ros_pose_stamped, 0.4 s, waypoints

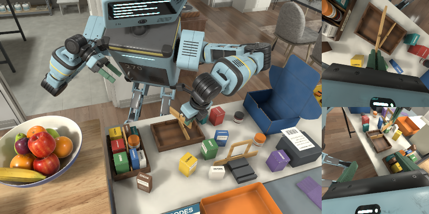R 351 -43 233, 8 81 -58, 91 18 38, 110. L 472 306 168, -15 -20 -97, -78 63 -1, 4. Base. Camera 1069 342 786, -71 -18 -68, -25 97 1
right_pose: {position: {x: 0.3510, y: -0.0430, z: 0.2328}, orientation: {x: -0.498, y: -0.737, z: -0.403, w: 0.216}}
right_gripper: {position: 0.1100}
left_pose: {position: {x: 0.4718, y: 0.3063, z: 0.1681}, orientation: {x: 0.426, y: -0.896, z: 0.061, w: 0.112}}
left_gripper: {position: 0.0038}
base: {forward: 0.0000, left: 0.0000, turn_left: 0.000}

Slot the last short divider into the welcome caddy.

right_pose: {position: {x: 0.3510, y: -0.0431, z: 0.2327}, orientation: {x: -0.498, y: -0.737, z: -0.403, w: 0.216}}
left_pose: {position: {x: 0.4687, y: 0.2534, z: 0.0901}, orientation: {x: 0.268, y: -0.957, z: 0.035, w: 0.109}}
left_gripper: {position: 0.0000}
base: {forward: 0.0000, left: -0.0001, turn_left: 0.000}
